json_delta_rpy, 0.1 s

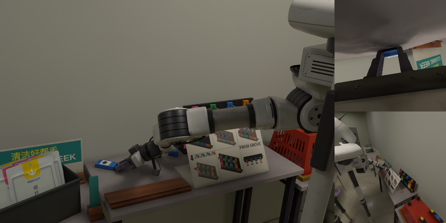R 871 168 18, 70 42 -58, -51 86 0, 31. Base. Camera -145 892 702, 68 -65 -34, -68 -73 4

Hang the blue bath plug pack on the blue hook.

{"arm": {"position": {"x": -0.3, "y": 0.0, "z": 15.1}, "grip": 0.24}}
